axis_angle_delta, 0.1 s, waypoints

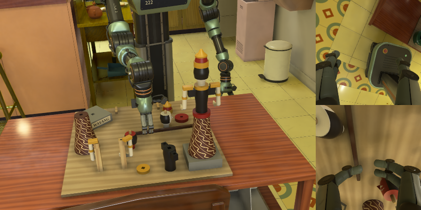R 614 -263 867, 0 0 -100, 99 -16 0, 23, tips 0 -21 129, 12 19 131, -12 19 131. L 107 339 578, 29 -13 -95, 16 -97 19, 126, tips 0 75 145, 12 -74 147, -12 -74 147. Base. Camera 1731 -550 1571, -85 26 -46, 32 95 -6

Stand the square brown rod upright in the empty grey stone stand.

right position: -0.7 0.9 0.4; rotation: 0.08 -0.54 0.84 0.5; gripper: 2.3; thumb: 0.0 0.0 0.0; index: 0.0 0.0 0.0; middle: 0.0 0.0 0.0
left position: 0.0 0.0 0.0
base: 0.0 0.0 0.0
